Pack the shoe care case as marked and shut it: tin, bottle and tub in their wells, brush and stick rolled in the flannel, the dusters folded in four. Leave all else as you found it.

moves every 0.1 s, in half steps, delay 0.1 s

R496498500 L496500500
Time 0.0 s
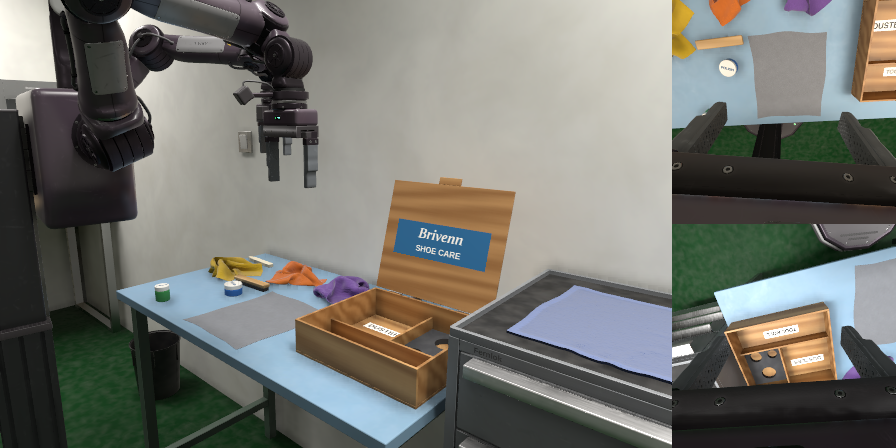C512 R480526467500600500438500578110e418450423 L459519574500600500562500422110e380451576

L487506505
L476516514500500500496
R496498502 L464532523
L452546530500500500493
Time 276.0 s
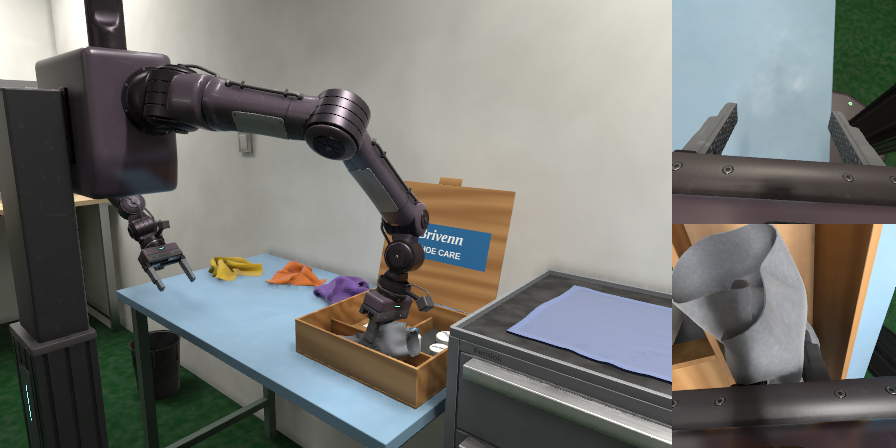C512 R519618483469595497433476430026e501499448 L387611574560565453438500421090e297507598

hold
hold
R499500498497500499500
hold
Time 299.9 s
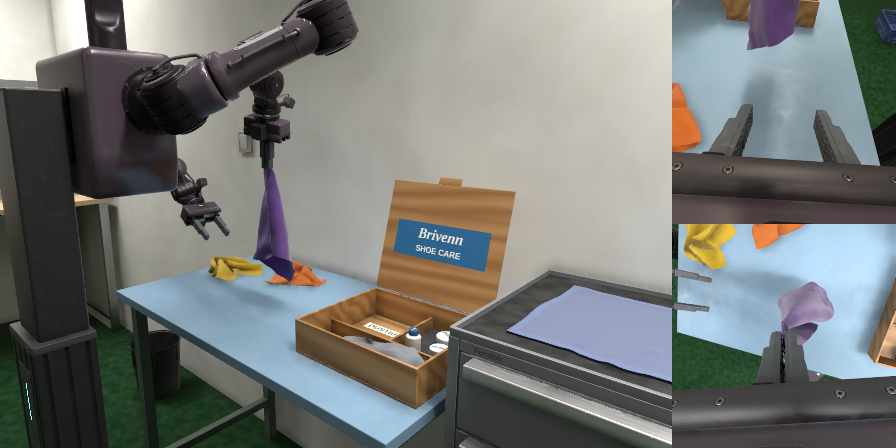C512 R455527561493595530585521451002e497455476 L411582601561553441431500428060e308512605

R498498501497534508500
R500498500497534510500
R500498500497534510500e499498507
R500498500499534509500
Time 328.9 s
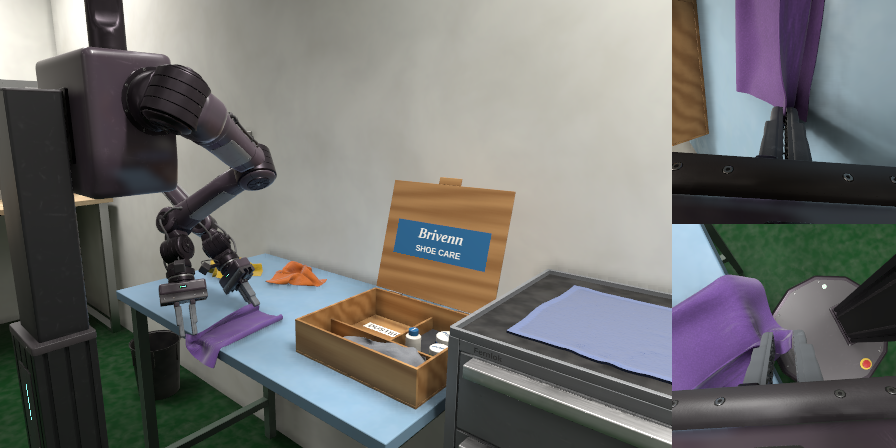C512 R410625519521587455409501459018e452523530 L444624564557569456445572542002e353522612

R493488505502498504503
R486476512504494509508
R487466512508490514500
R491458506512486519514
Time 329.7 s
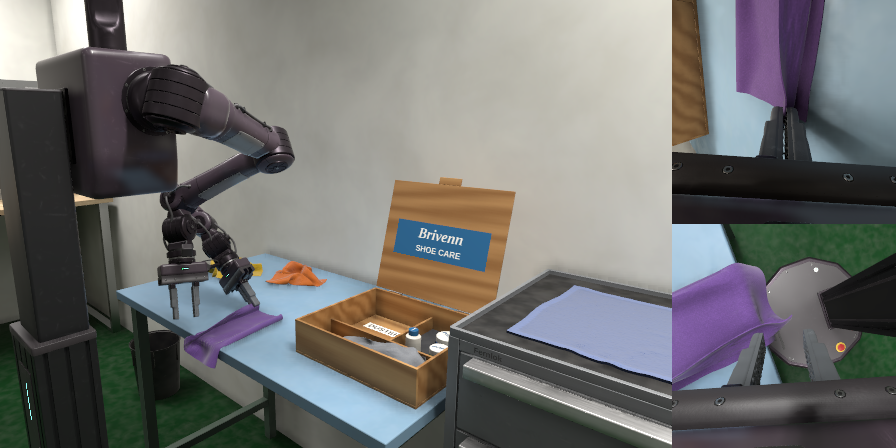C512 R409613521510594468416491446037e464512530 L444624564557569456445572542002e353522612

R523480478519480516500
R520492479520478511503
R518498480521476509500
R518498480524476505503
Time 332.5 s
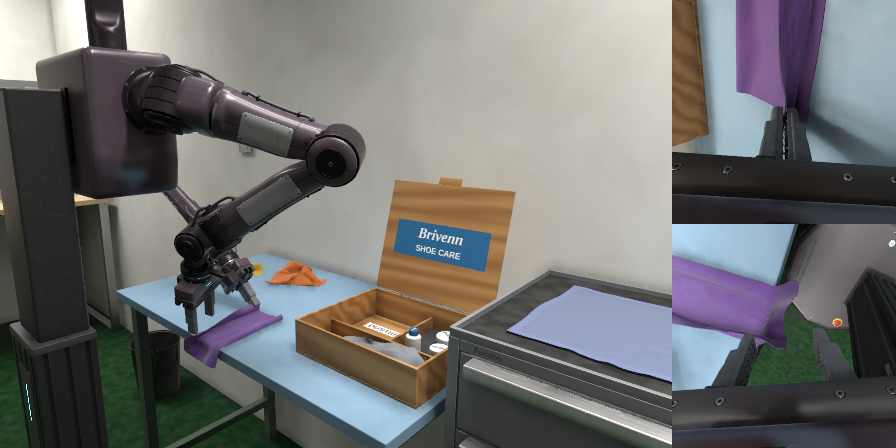C512 R423610504491595530468526409056e499513457 L444624564557569456445572542002e353522612

R491530482519498503500e477528444
R489538479523498504514e476532456
R487542479528496506500e475532465
R488540486530496505504e475532469
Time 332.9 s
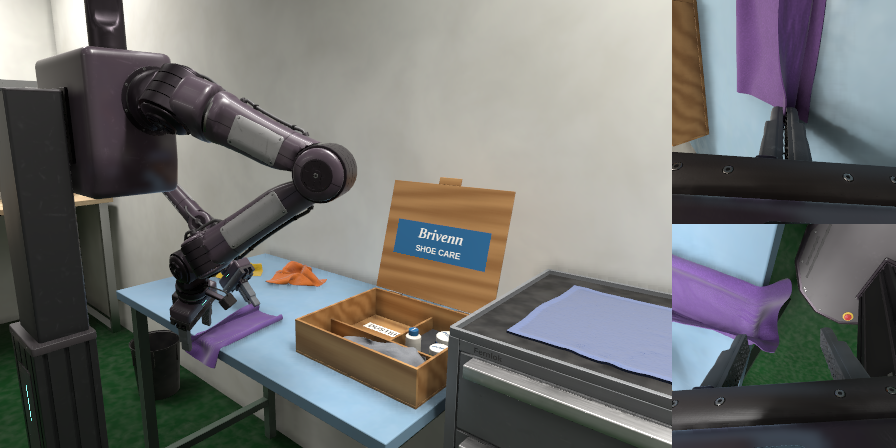C512 R421619500487588546468540414070e494520447 L444624563557569457445572542002e353522612

R492532490529498501500e472534473
R493526494526500496500e469536476
R494520500523506488500e460548482
R493516505520510481503e451558485
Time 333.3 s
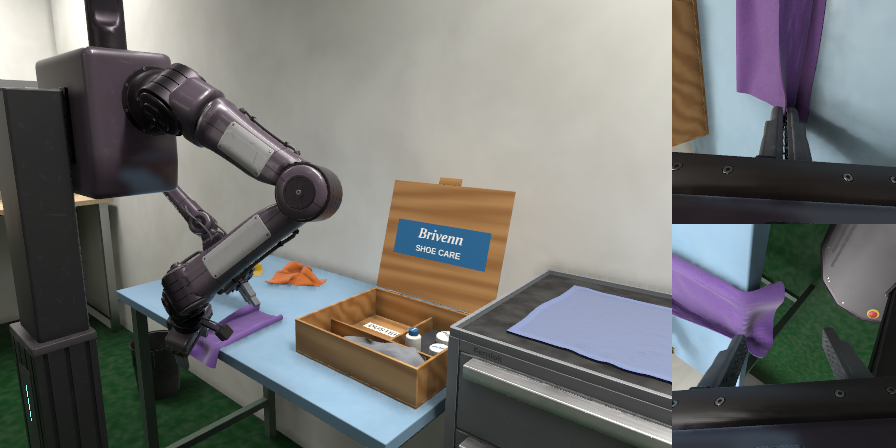C512 R420624499488579561469555422074e489526443 L444624564557569457445572542002e353522612

R493514509518512475500e443560487
R494512513516512476500e439558488
R494510517516514476500e435554490
R496508521516514476500e431548489
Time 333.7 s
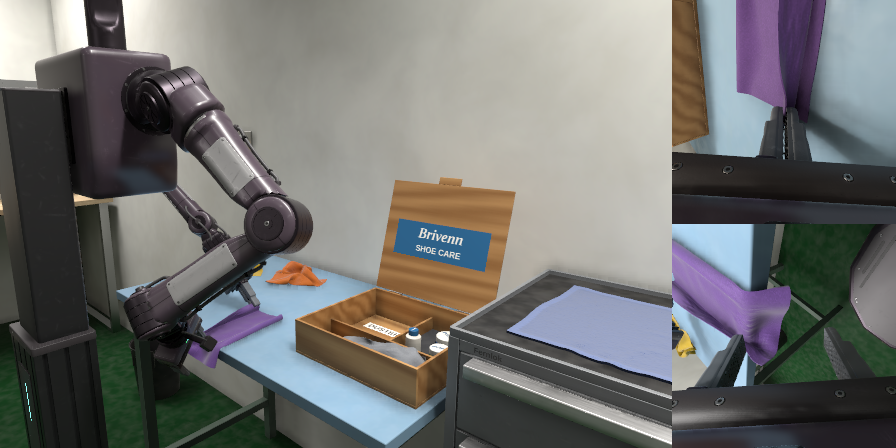C512 R419628501507570571474570434077e477539439 L444624563557569456445572542002e353522612

R496504521515512479500e437538489
R497502520514510481503e444530490
R499502518509508485500e458520493
R499500513507504491500e472512496
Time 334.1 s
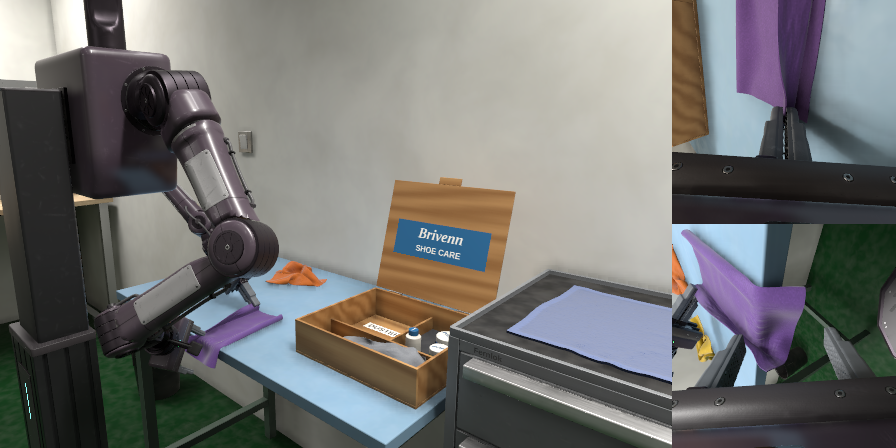C512 R419629507524559577481581444077e461549437 L444624564557569456445572542002e354522612

R500500506
hold
hold
hold
hold
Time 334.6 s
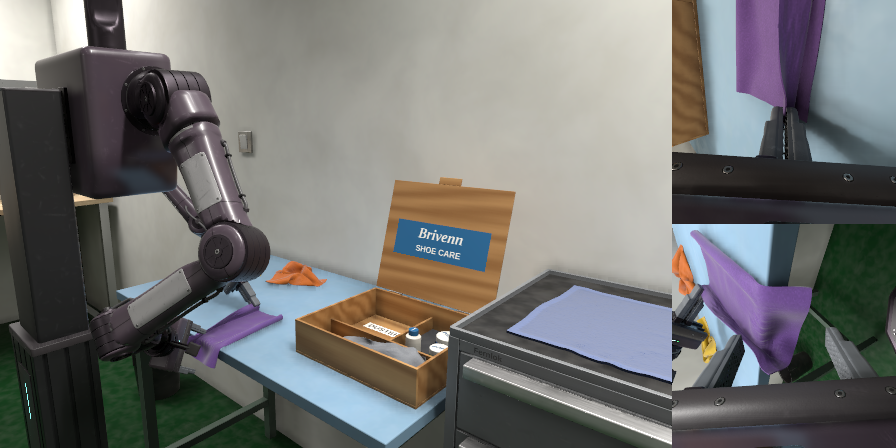C512 R419629508525557578482582446080e459549437 L444624564557569456445572542002e354522612

hold
hold
R498500501
R499500503
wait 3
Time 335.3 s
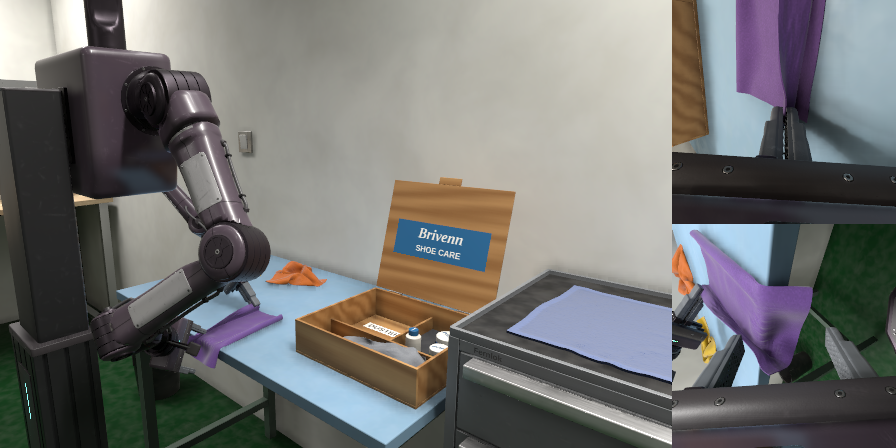C512 R419629508525557578482582446080e459549437 L444624564557569456445572542002e354522612

R501504502500502500503
R503510507499502498508e491502495
R506514515e489500489
R508514519500500500513e491500493
R510512524e498502501
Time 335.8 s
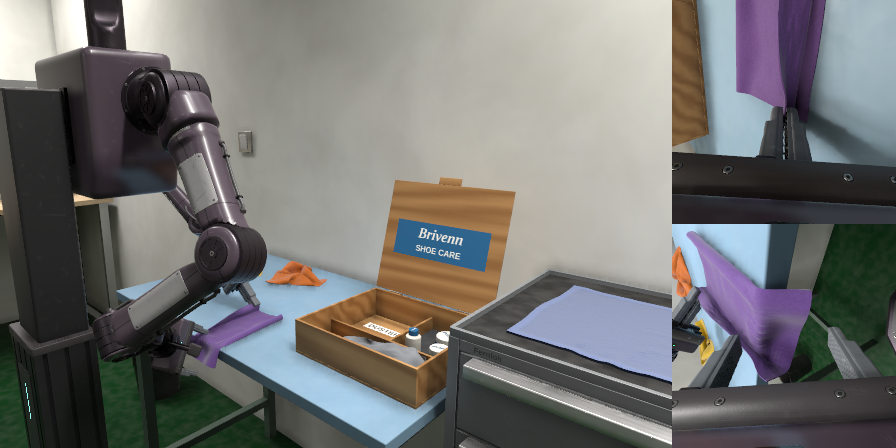C512 R420631511526557578482582446093e457550435 L444624564557569456445572542002e354522612

R511508528
R514504529
R514500529500500500503
R511500528
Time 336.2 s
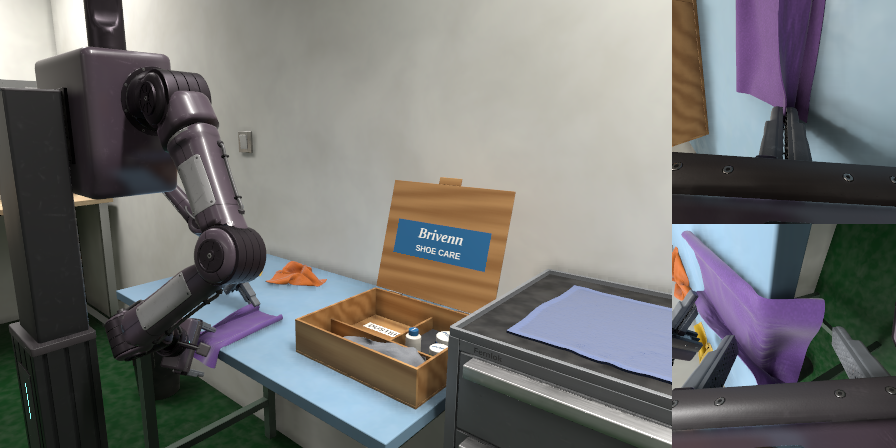C512 R423633517526557578482582446096e458550437 L444624564557569456445572542002e354522612

R510498524
R507496517
R504496509
R502498504
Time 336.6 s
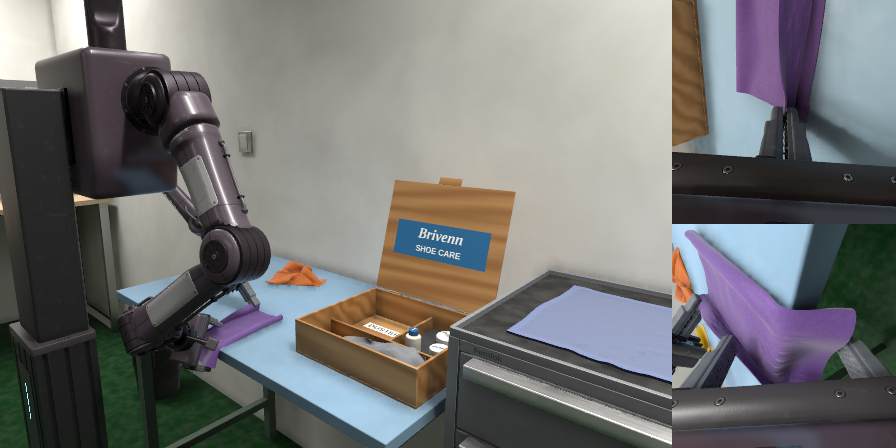C512 R425633522526557578482582446096e459551439 L444624564557569456445572542002e353522612

hold
hold
hold
R498496496500500500491
R498494494500500500479
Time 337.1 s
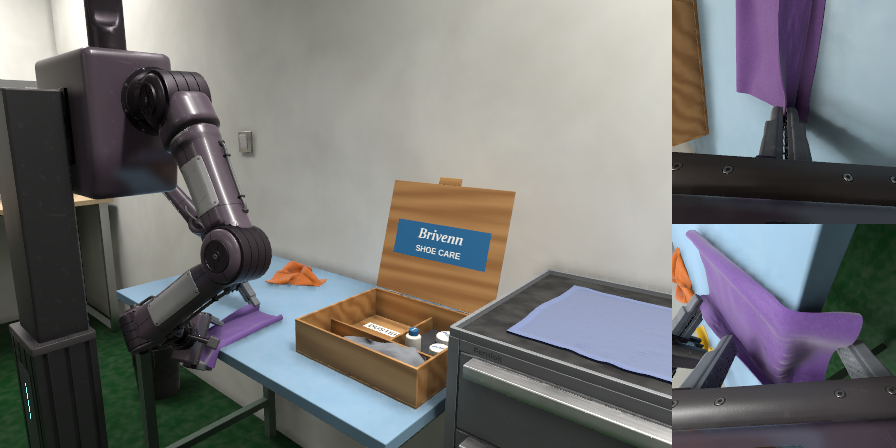C512 R425633522526557578482582446096e459551439 L444624564557569456445572542002e353522612

R494492491
R491490489500500500468
R488488487
R488488487500500500477
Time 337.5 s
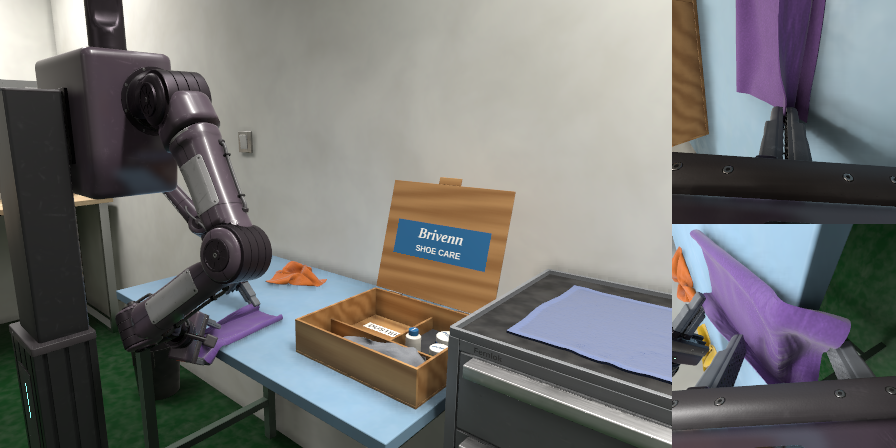C512 R424631520526557578482582446070e459550438 L444624564557569456445572542002e353522612

R488490487
R490490487499500498489
R490488487
R488490486502500499492
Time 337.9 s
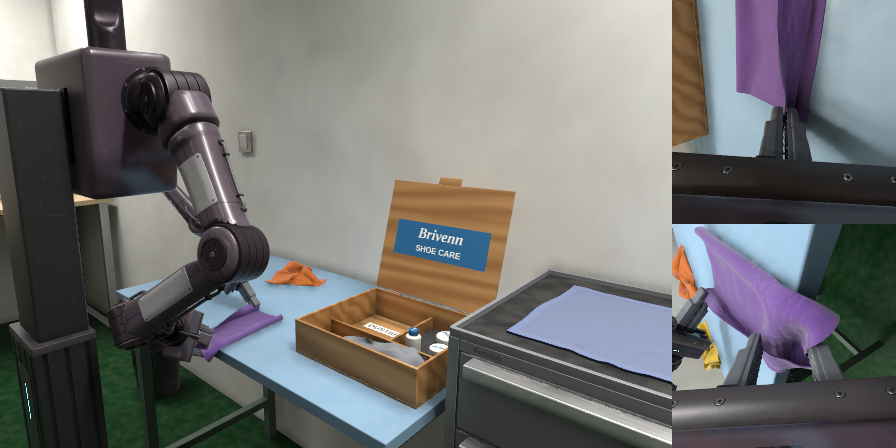C512 R422628517526558577482582445043e459549436 L444624564557569456445572542002e353522612

R488492487
R492492490500500500496
R494494491
R495496493
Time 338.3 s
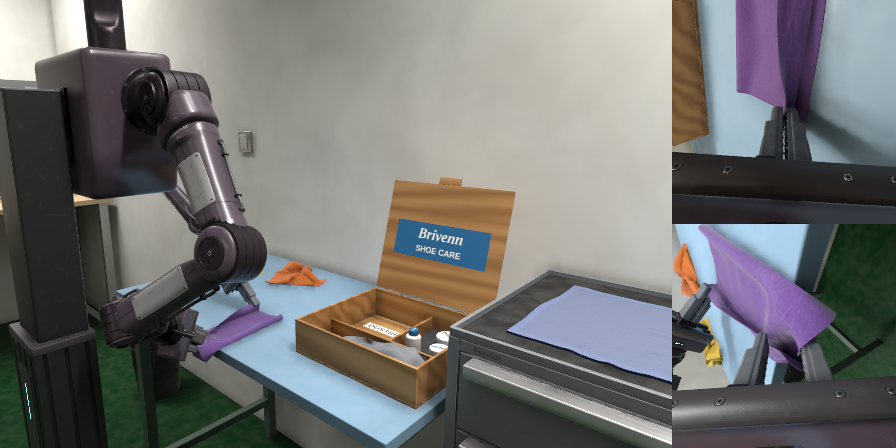C512 R420627515526557577482582445030e458549435 L444624564557569456445572542002e353522612

hold
hold
hold
hold
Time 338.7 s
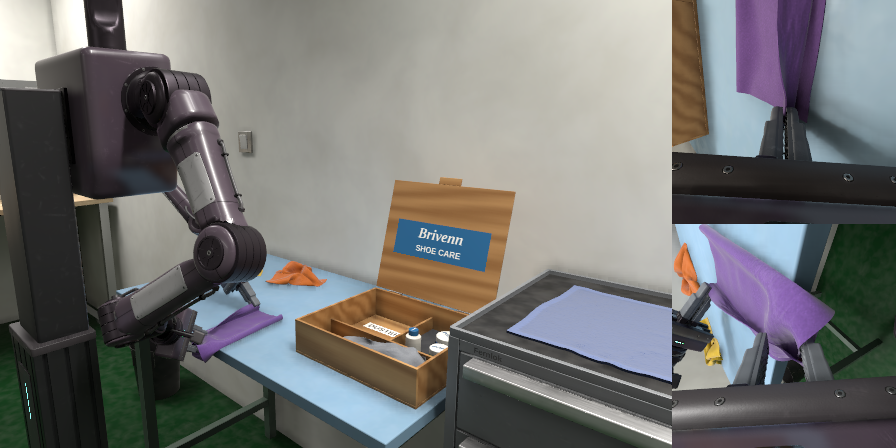C512 R420626515526557577482582445030e458549434 L444624564557569456445572542002e354522612

R500496500500500500470
R500494500
R498500496
R497508493
R495510493
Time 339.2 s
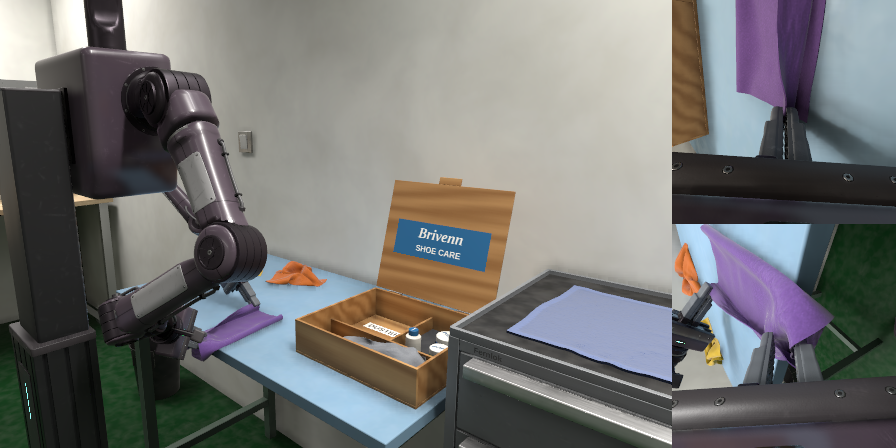C512 R420626514526558577482582445004e458549434 L444624564557569456445572542002e354522612

R496506495
R498504496
hold
hold
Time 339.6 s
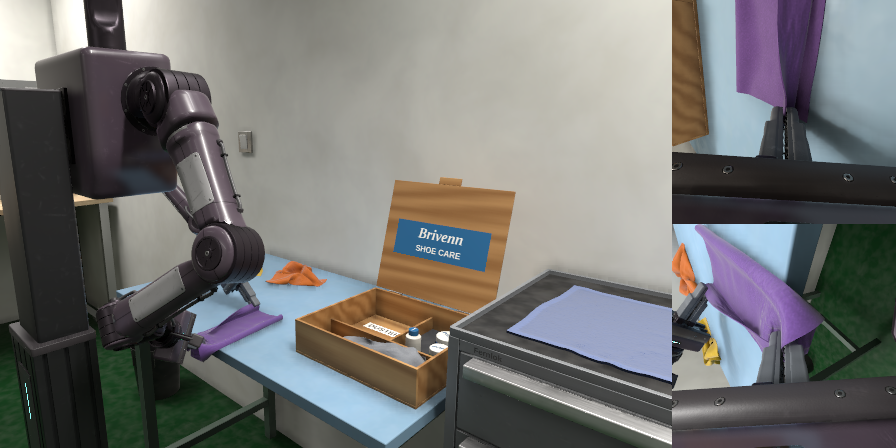C512 R419628514526558577482582445002e457549434 L444624564557569456445572542002e353522612

hold
hold
R499488498501500502500
R500478500497500503500
R503470503495500504500
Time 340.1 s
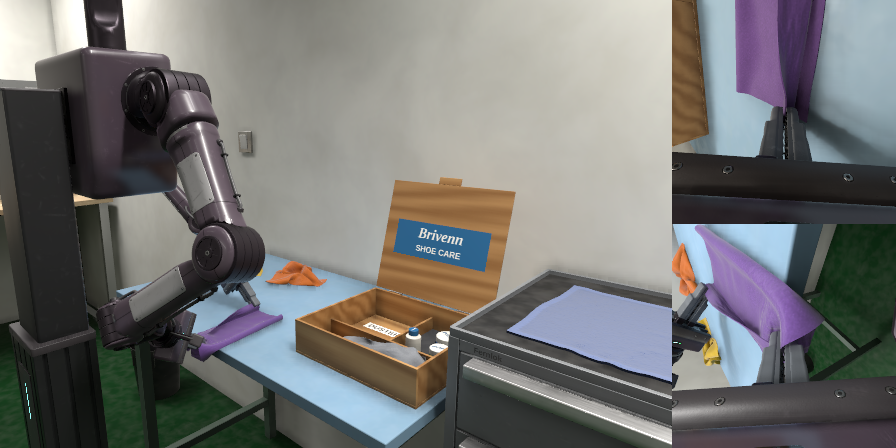C512 R419626514526558577481581445002e459548433 L444624564557569456445572542002e353522612

R504464505493500505500
R505456507492500507500
R508454510490500508500
R509456511489500509500
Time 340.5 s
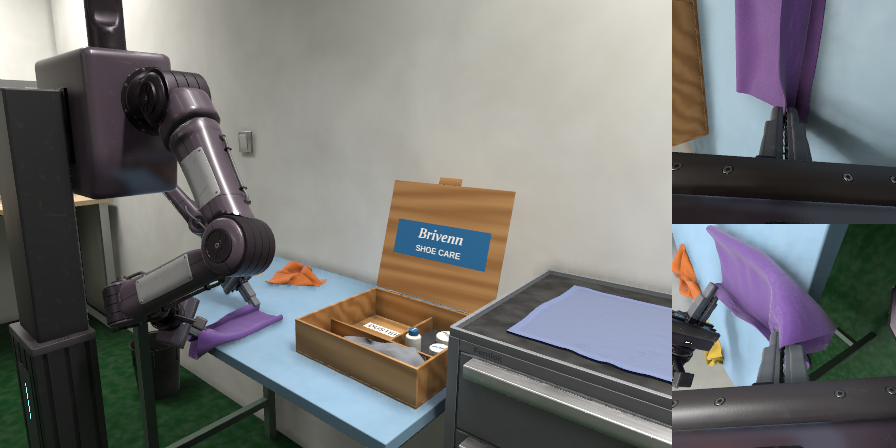C512 R421618515523564574477577440002e464544431 L444624564557569456445572542002e354522612

R510458513489500509500
R510462515489500509500
R510468513490500506500
R506476509493500505500
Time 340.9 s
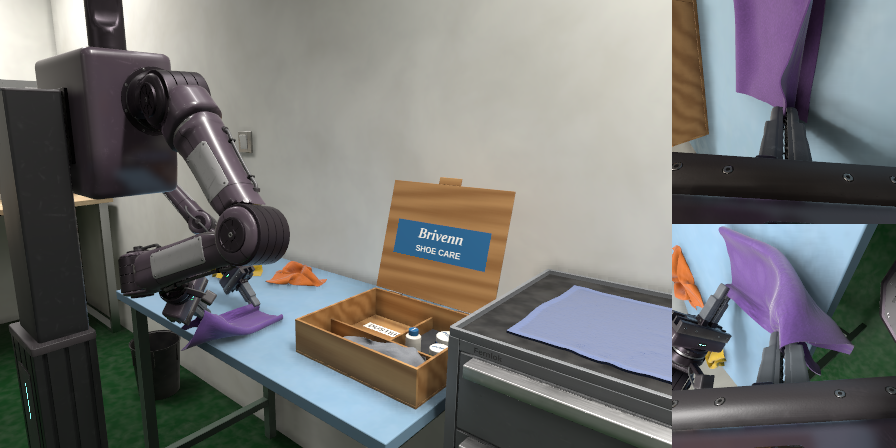C512 R423609518518572567472569434002e469539430 L444624564557569456445572542002e353522612

R503484507495500504500
hold
R500496500
hold
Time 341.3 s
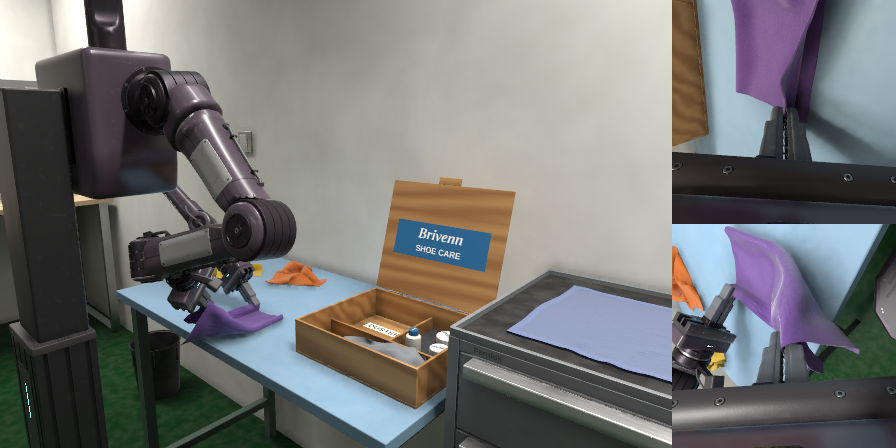C512 R424606520516574565471567431002e470539430 L444624564557569456445572542002e353522612

hold
R498506501 L497500499
R497512503502500499500 L497504499
R494516507503500497500 L498506501
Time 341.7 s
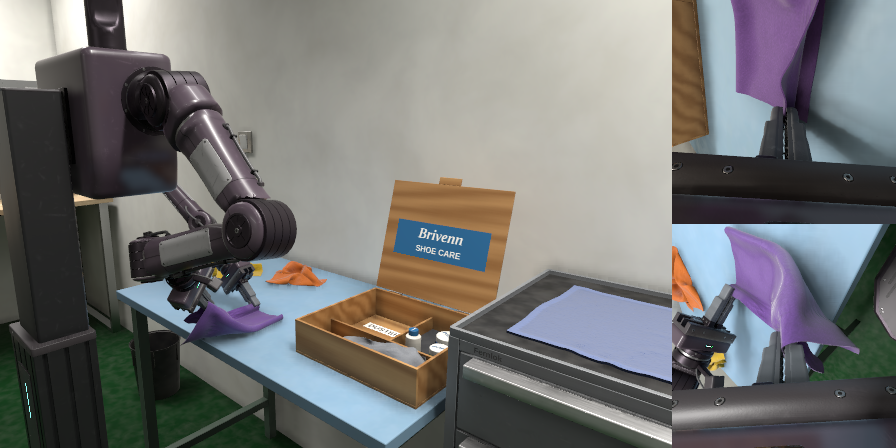C512 R424607520517574565471567432002e470539431 L444624564557569457445572542002e353523612

R492518507503500497500 L500506500
R492522507503500497500 L498508501
R495526504505498496500 L498506501
R496526502507498495500
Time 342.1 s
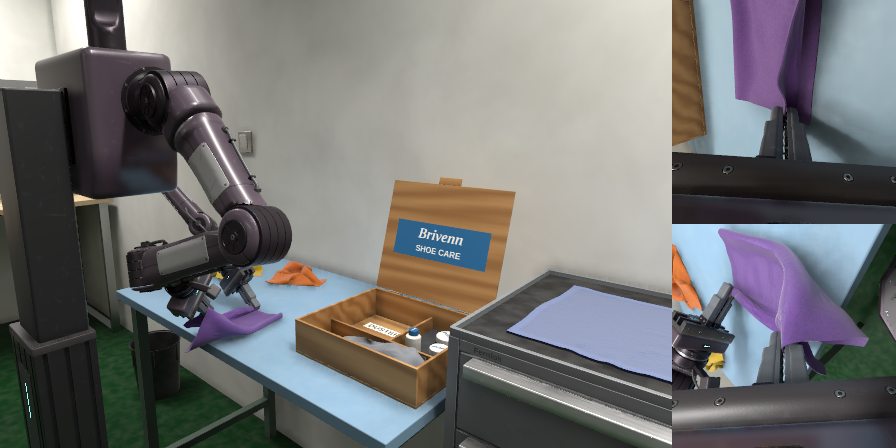C512 R423611522518572567472569433002e468542432 L444625564557569456445572542002e354523612

R495526498507500495500 L499504503
R493524494506500493500e487514512 L502504506e511496500
R493524494506500493500 L503502507
R493524494509500494500 L503504507
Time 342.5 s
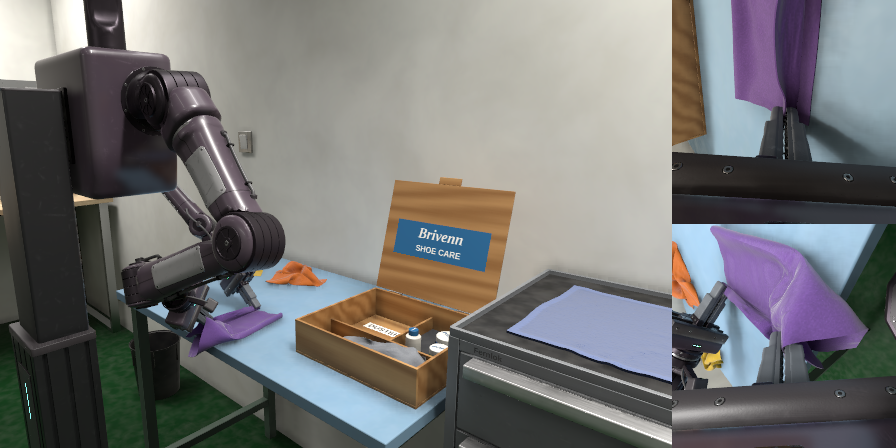C512 R422617521521567571476574437002e465545434 L445626565558569456445572542002e355523612

R492524490509500494500 L503504507
R493522488509500494500 L503502507
R497522488507500495500 L503502507
R501518487507500495500 L502504506
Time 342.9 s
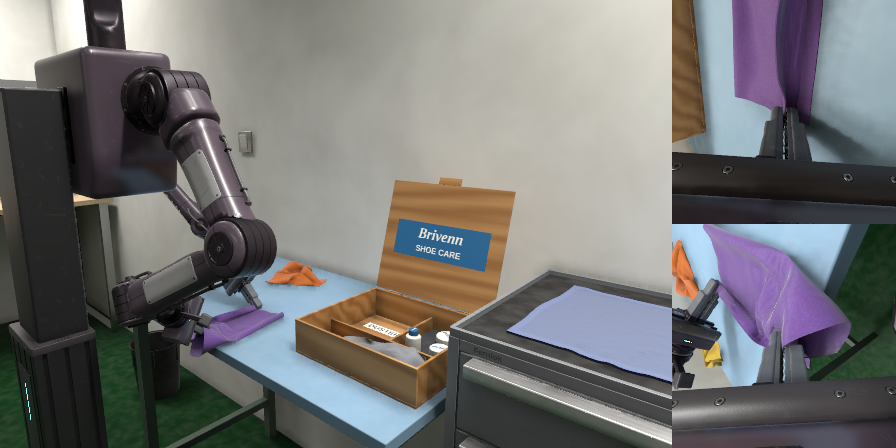C512 R421623519524561575479579442002e461547435 L446626566558569456445572542002e356523612

R503514486505500496500 L502504504
R504510488503500497500
R503508492503500497500 L501502502
R500504496
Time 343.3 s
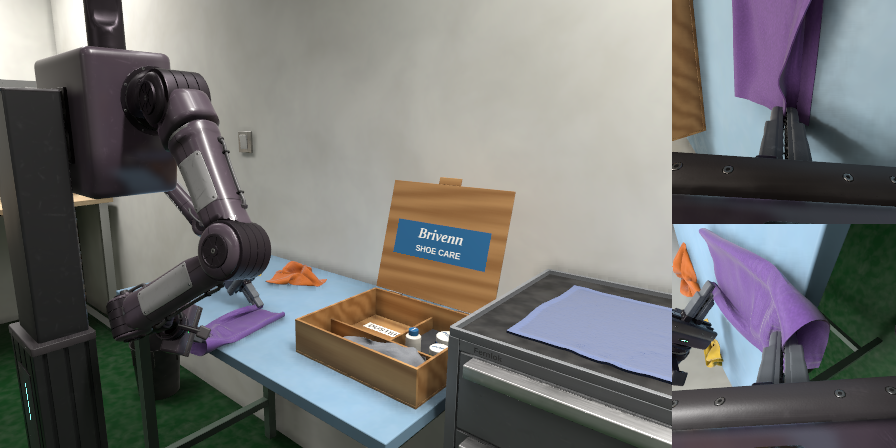C512 R422626517525558577482581445002e460548434 L446626566558569456445572542002e356523612

L499504503
hold
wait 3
R502500499500500500524
hold
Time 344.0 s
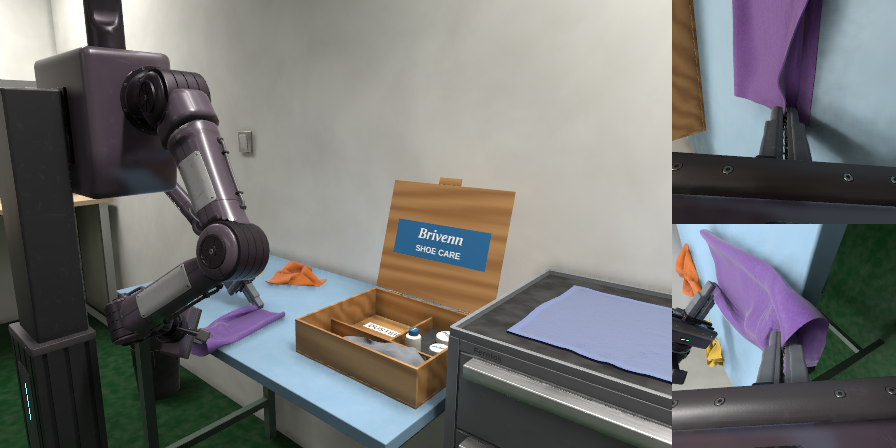C512 R422626517526557578482582446002e459548434 L447626567558569456445572542002e356523612

R503496503
R502492506500502500500
R501490508
R500490506
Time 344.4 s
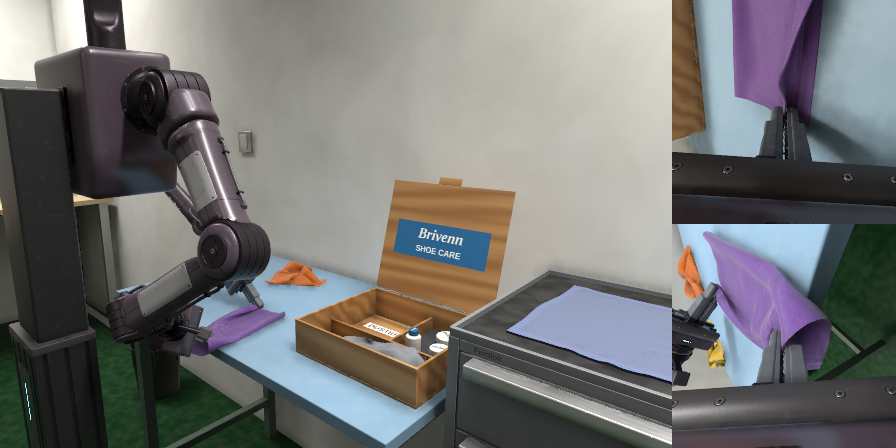C512 R422625518526557578482582446002e460548434 L447626567558569456445572542002e356523612

hold
hold
R497498499
hold
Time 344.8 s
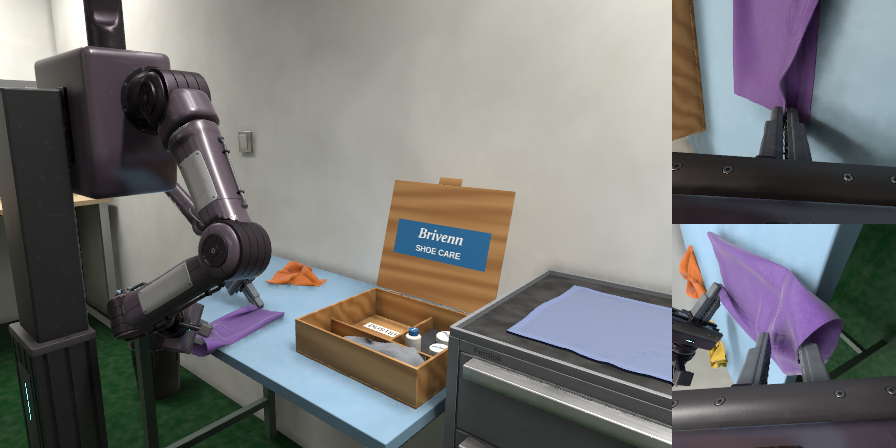C512 R423624518526557578482582446026e460548434 L447626567558569456445572542002e356523612

hold
hold
R497498493
R494496485500500500506
R491494478
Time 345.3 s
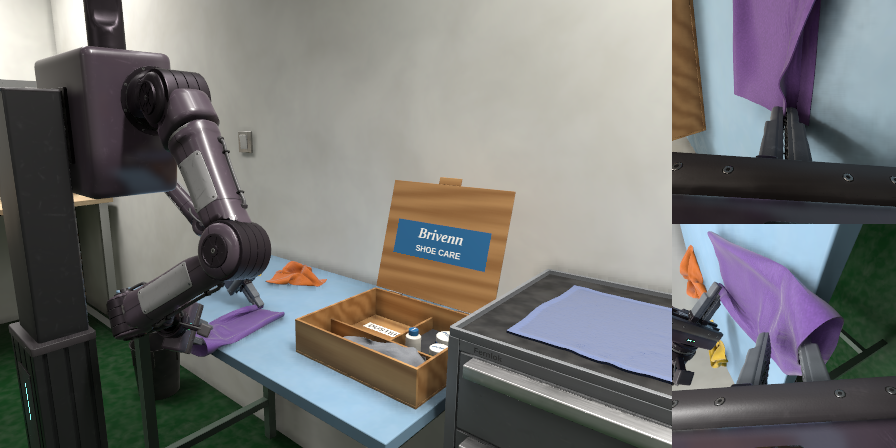C512 R422624517526557578482582446026e460547434 L447626567558569456445572542002e356523612

R489494472500498500511
R486498467
R486502467500500500524e487492477
R490508470e483496479
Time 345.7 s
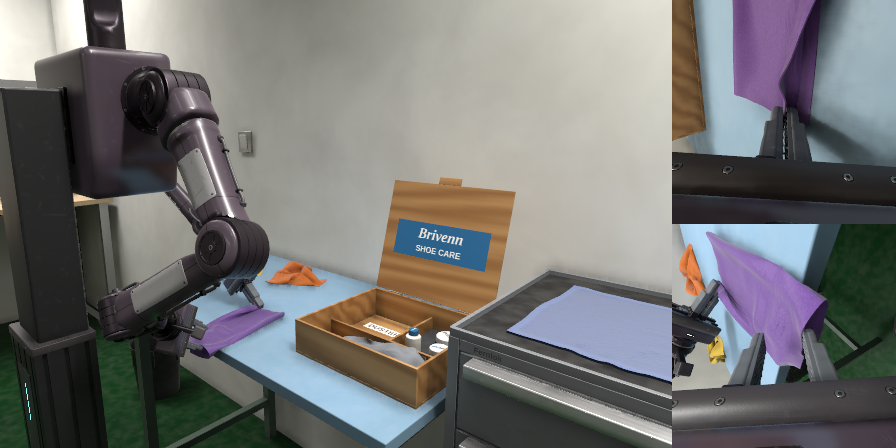C512 R420623512525557578482582445037e459546431 L447626567558569456445572542002e356523612

R490516476500500500518
R496522491
R500524504500500500507
R501520508
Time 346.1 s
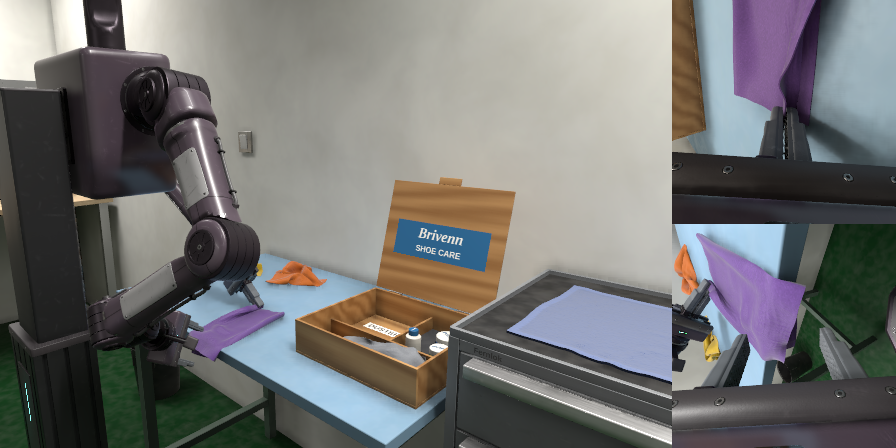C512 R418626507526557578482582446069e456546429 L447626567558569456445572542002e356523612

R500512506
R499506503
R500502500
hold
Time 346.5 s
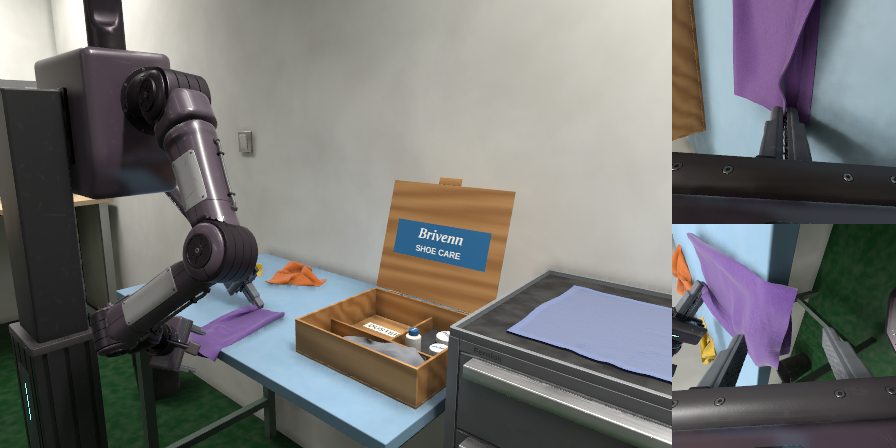C512 R419629509526557578482582445074e455548430 L447626567558569456445572542002e356523612

hold
R502502506500500500503
R503506512500500500508
R506508519
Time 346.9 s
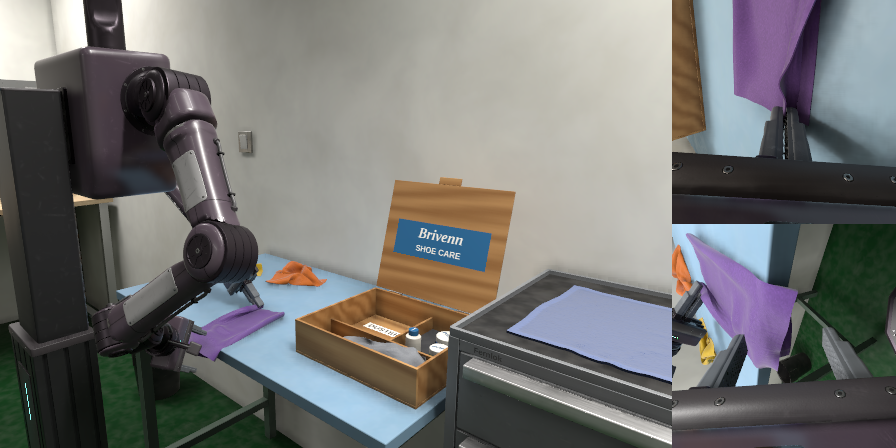C512 R419630510526558578482582445074e455548430 L447626567558569456445572542002e356523612

R511510526500500500511
R512506530
R512504530
R515502531
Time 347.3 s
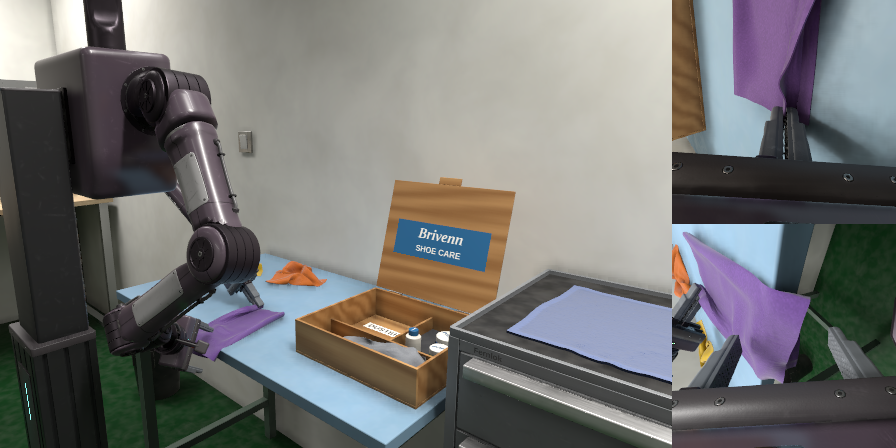C512 R421632515526558578482582445085e456549433 L447626567558569456445572542002e356523612

R512500530
R508498520
R503498512
R500498504
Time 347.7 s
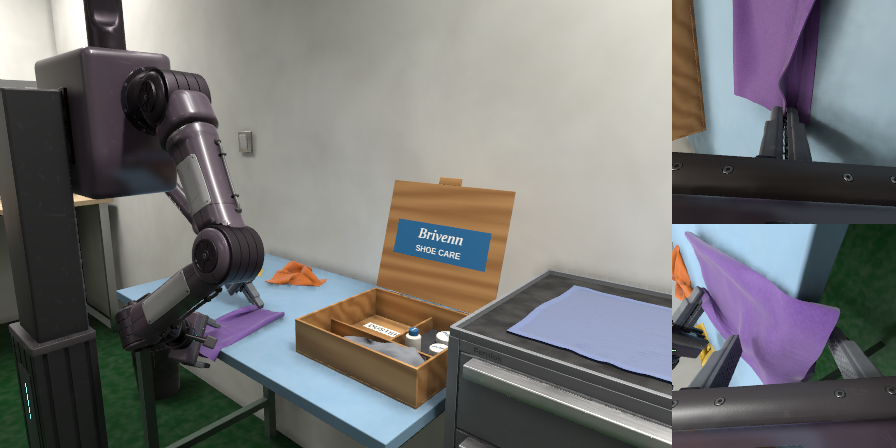C512 R424632521526558578482582445085e457550435 L447626567558569456445572542002e356523612

hold
hold
R498496496500502500492
R498494494502502499476
R497490493
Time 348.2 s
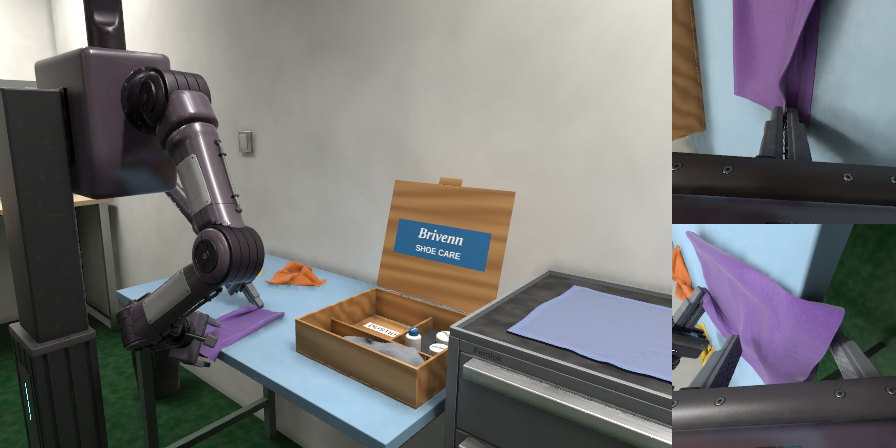C512 R424631521526558577481582445085e457550435 L447626567558569456445572542002e356523612

R495488489499500498461
R495486487
R493486488500500500460
R492486490500500500471
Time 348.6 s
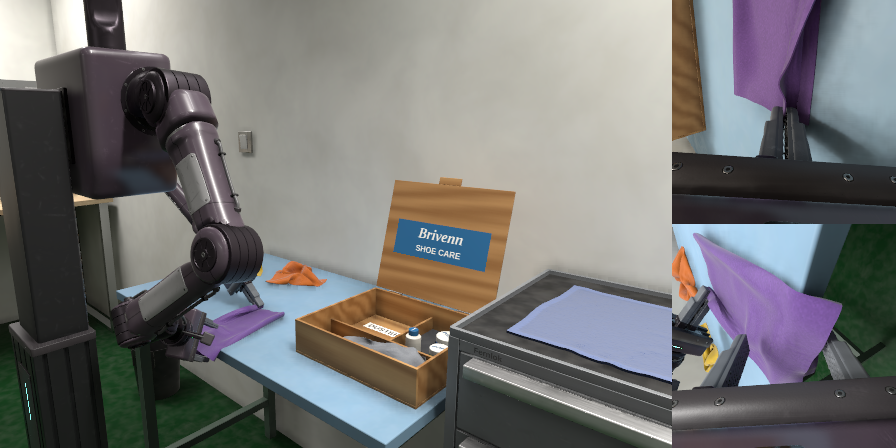C512 R423628519527557577482582446056e457549433 L447626567558569456445572542002e356523612

R494486490500500500482
R494490491
R496494495
hold
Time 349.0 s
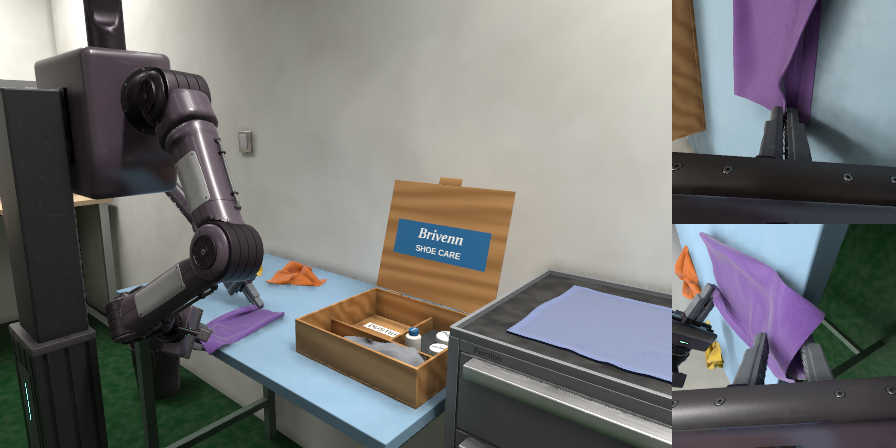C512 R422626517527558577482582445031e457548432 L447626567558569456445572542002e356523612

R499498498
hold
hold
R500498500502500499490
R499498498502498499490
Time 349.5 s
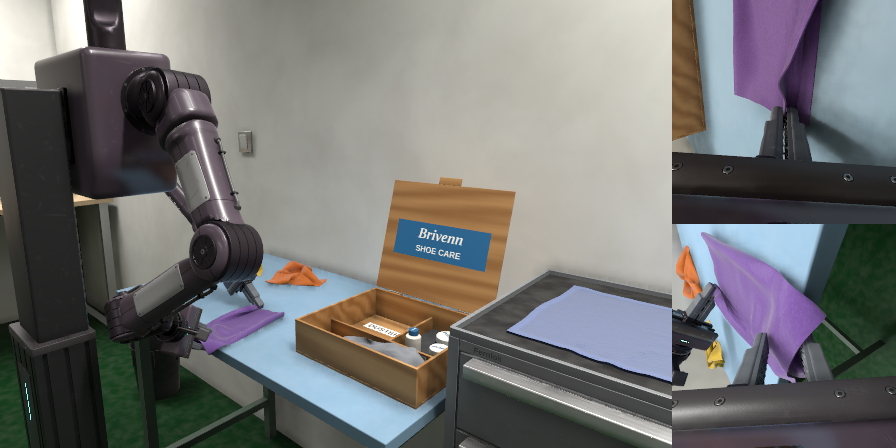C512 R422626517527557577482582446031e457548432 L447626567558569456445572542002e356523612

R498502494500498500490
R497508493e502502506
R497510493
R498508494500500500490
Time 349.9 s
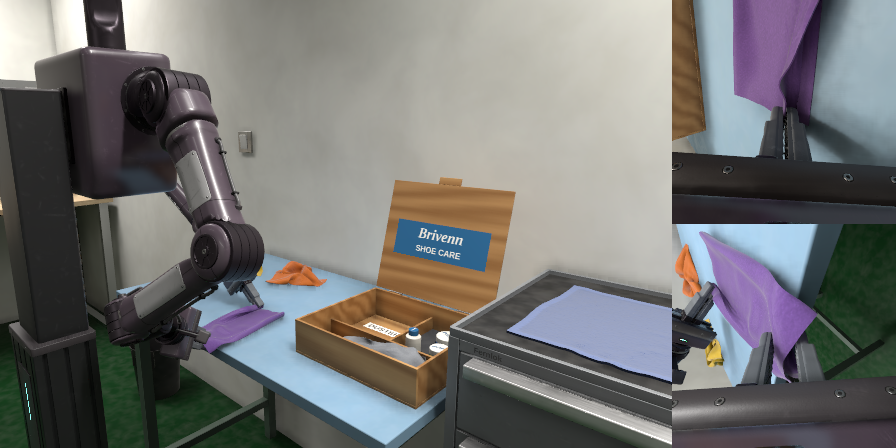C512 R422627516526557578482582446021e457548432 L447626567558569456445572542002e356523612

R496504495500500500490
R497500499500500500495
R499498498500500500495
R499500498500500500495
R499500498
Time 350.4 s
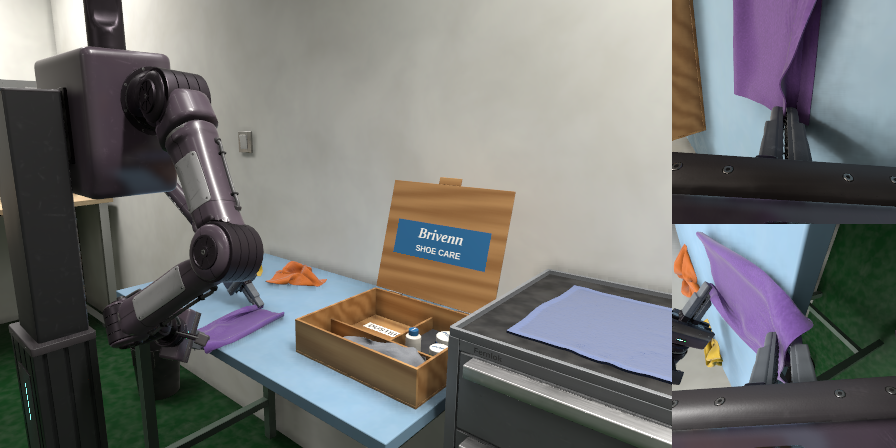C512 R421627515526557578482582446011e457548432 L447626567558569456445572542002e356523612

hold
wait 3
R499502498498500501490
hold
hold
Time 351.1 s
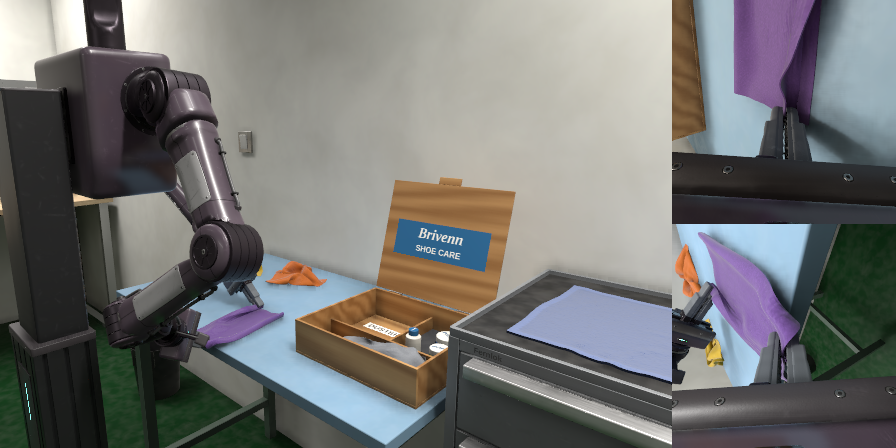C512 R421627516526557578482582446005e457548432 L447626567558569456445572542002e356523612

R499492498496500502500
R499484498493500503500
R503472501491500506500
R504458505490500508500
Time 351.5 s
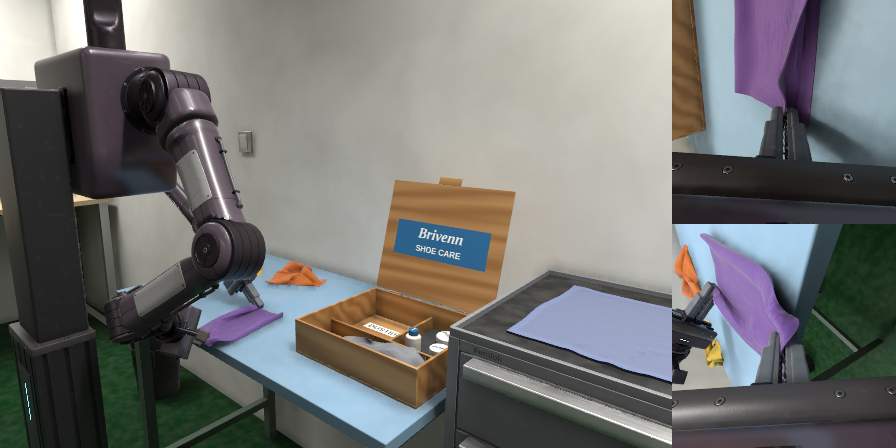C512 R422624516525559577481581444004e460546431 L447626567558569456445572542002e356523612

R507454508487500510500
R509456511485500510500
R510458513486500512500
R509460516487500512500
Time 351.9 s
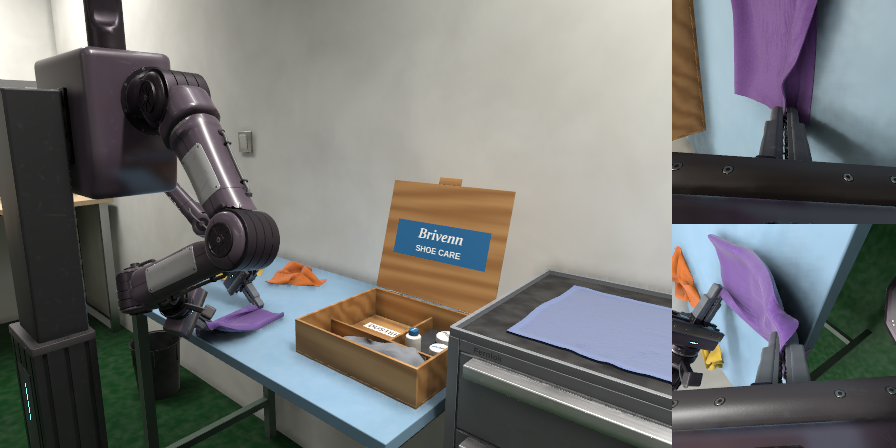C512 R423616518521568571475574437004e465542429 L447626567558569456445572542002e356523612

R507470512490500508500
R503480507493500505500
R502490504
hold
